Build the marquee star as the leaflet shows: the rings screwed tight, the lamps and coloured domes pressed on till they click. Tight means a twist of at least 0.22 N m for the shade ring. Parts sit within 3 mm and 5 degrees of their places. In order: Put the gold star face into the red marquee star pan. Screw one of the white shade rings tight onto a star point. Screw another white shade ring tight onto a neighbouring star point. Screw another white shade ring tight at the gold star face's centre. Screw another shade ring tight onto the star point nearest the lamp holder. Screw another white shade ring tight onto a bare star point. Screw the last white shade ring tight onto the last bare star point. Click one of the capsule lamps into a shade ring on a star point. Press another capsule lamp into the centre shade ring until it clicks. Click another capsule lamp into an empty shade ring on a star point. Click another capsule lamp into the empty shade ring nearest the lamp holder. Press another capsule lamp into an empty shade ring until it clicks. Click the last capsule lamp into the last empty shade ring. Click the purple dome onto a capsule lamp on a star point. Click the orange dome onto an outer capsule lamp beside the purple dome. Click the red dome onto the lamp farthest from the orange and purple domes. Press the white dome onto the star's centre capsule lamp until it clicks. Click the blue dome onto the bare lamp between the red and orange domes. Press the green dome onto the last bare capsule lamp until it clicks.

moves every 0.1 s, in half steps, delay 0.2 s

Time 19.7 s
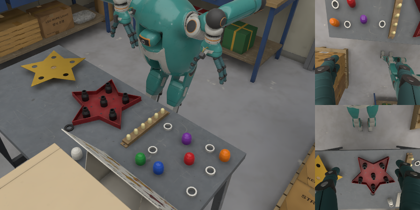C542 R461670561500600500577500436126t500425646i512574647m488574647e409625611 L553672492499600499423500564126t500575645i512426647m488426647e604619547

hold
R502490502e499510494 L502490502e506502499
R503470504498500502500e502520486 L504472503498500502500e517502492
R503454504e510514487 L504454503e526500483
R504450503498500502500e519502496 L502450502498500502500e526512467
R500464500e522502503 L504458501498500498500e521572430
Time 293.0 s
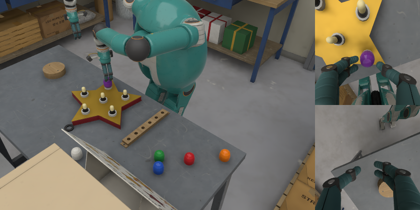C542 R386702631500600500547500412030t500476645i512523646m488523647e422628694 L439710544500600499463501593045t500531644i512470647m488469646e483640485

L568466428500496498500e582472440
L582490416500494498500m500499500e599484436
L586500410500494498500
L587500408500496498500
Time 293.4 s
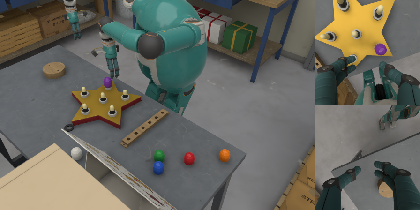C542 R386702631500600500547500412030t500476645i512523646m488523647e422628694 L450699532500600500461500592055t500537645i512464647m488465646e495632477

L586502410500496498500
L586502410500494500500
L586500410500494500500e638494482
L586500410498494498500e638488496
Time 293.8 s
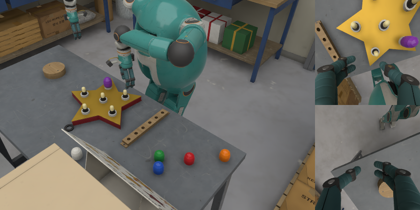C542 R386702631500600500547500412030t500476645i512523646m488523647e422628694 L469699513500600500458500591055t500537645i512464647m488464646e521632464

L588500413500494498500
L590498415500494498500
L594502417500494498500
L593500419
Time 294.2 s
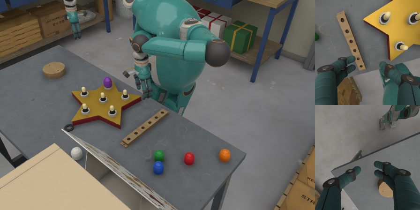C542 R386702631500600500547500412030t500476645i512523646m488523647e423628694 L487699493499600500454499589055t500537645i512464647m488464646e552631463

L597500422498494500500
L599500424498494500500
L600500428500494500500
L600500430500494498500
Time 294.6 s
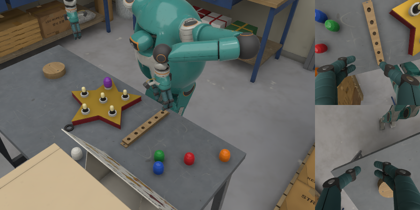C542 R386702631500600500547500412030t500476645i512523646m488523647e422628694 L508699476499600500450500587055t500537645i512464647m488464646e580629472

L602500431500494498500e564496563
L604500431500496500500e555500558
L604500433500496500500e546498552
L604498433498494500500e532496545
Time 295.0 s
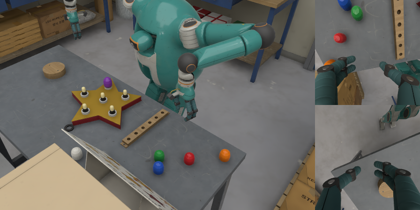C542 R386703632500600500547500412030t500476645i512523646m488523647e422628694 L530699460500600501446499584055t500537645i512464647m488464646e597627487

L604502433e522498533
L604500431498496500500e517500524
L602504433498494500500e510502513
L595518438500494498500e502502502
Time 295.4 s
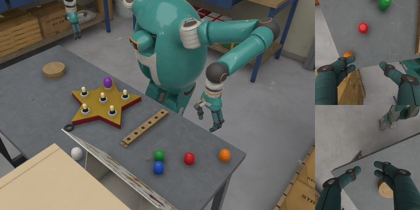C542 R386702632500600500547500412030t500476645i512523646m488523647e422629694 L553699445499600500444500583055t500537645i512464647m488464646e605627497

L564558458500496498500e493504489
L531594480e489508478
L509590493
L502564498
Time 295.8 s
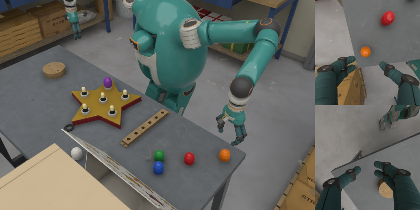C542 R386702632500600500547500412030t500476645i512523646m488523647e422628694 L570707434500600501441499580055t500537645i512464647m488464646e605627497

L500532500
L500510500
hold
hold
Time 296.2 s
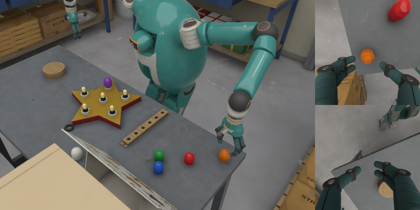C542 R386702631500600500547500412030t500476645i512523646m488523647e422628694 L570719434500600500441500581055t500537645i512464647m488464646e603628493

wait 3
L500518502
L499536504
L498544502
L498542500t500496500i500504500m500504500
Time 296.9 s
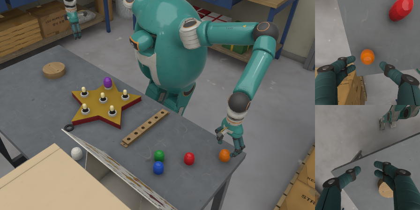C542 R386702632500600500547500412030t500476645i512523646m488523647e422628694 L570721434500600500441500581055t500537645i512464647m488464646e603628493

L500538500t500495500i500505500m500505500
L500532500
L500520500t500495500i500505500m500505500
Lt500495500i500505500m500505500
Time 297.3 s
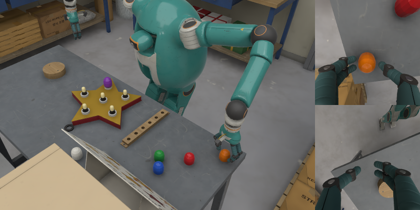C542 R386702631500600500547500412030t500476645i512523646m488523647e422629694 L570730434500600500441500581049t500533645i512467647m488467647e600629489

Li500505500m500505500
Lt500495500i500505500m500505500
Lt500495500i500505500m500505500
Lt500501500i500505500m500505500
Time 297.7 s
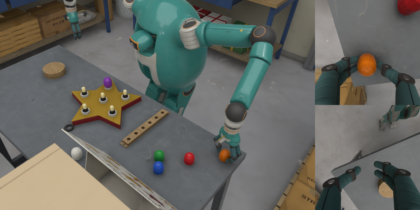C542 R386702631500600500547500412030t500476645i512523646m488523647e422628694 L570732434500600500441500581039t500528645i512473647m488473647e599629488

L500494500t500494499i500505499m500505499
L500472500t500482494i500513496m500513496
L498444502t500470488i500519493m500520493e522498529
L482418512t500470487i500521492m500521492
L463406523t500470487i500522492m500523492
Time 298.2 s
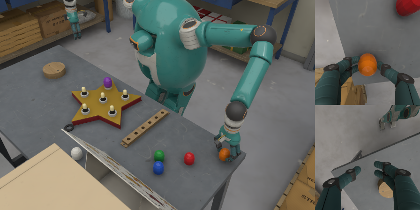C542 R386702631500600500547500412030t500476645i512523646m488523647e422629694 L570729434500600500441500581035t500527646i512476647m488475647e600629489

L438420538m500524491
L415444551i500523492e503496506
L402468558e493502489
L397484561e483502476
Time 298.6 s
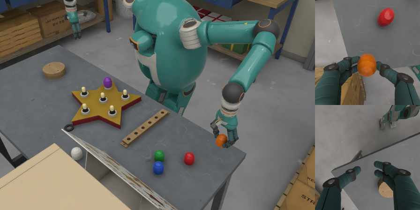C542 R386702632500600500547500412030t500476645i512523646m488523647e422628694 L562711439500600499441500581032t500525645i512476646m488475647e604627496

L395494563500500500500e474502464
L395498563e466504455
L397500565e456506448
L398500567e447506445
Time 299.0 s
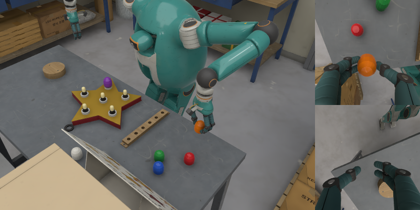C542 R386702631500600500547500412030t500476645i512523646m488523647e422628694 L541707452500600499441501581032t500525645i512476646m488475647e601627492

L400498570e437508441
L404500574
L405498576500500500500
L409502579
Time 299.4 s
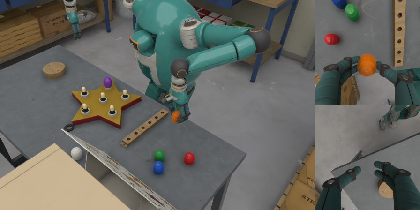C542 R386703632500600500547500412030t500476645i512523646m488523647e422629694 L519707467500600499441501581032t500525645i512476646m488475647e590629480

L411500581
L412498583
L414498586e376506464
L416500588e364502476
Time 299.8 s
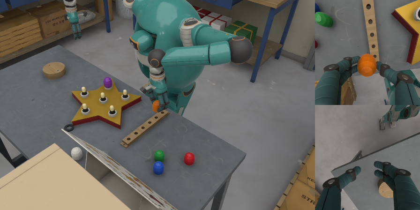C542 R386702631500600500547500412030t500476645i512523646m488523647e422629694 L499706484500600499441501581032t500525645i512476646m488475647e570631467

L416500590
L416500590
L418504590
L422508587
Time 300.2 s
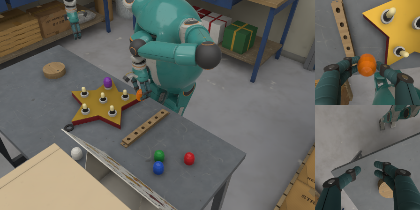C542 R386702631500600500547500412030t500476645i512523646m488523647e422628694 L481706503500600500441501581032t500525645i512476646m488475647e541632461

L439514569500500502500e399508529
L460520543e434506524
L481514520
L495506505
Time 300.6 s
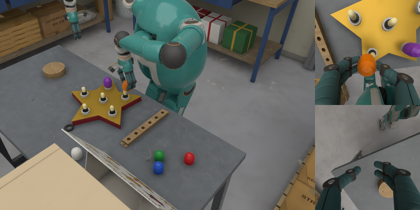C542 R386702631500600500547500412030t500476645i512523646m488523647e422628694 L465708521501600500441501581032t500525645i512476646m488475647e513635466

hold
L500500500500500500500
L500500500
hold
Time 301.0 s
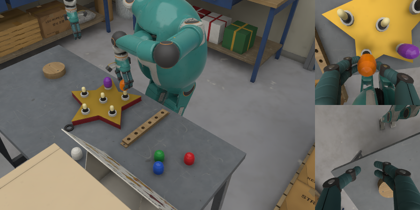C542 R386702631500600500547500412030t500476645i512523646m488523647e422628694 L462710524500600500441500581032t500525645i512476646m488475647e509635467

hold
hold
L503502496
L503506492
L503518494
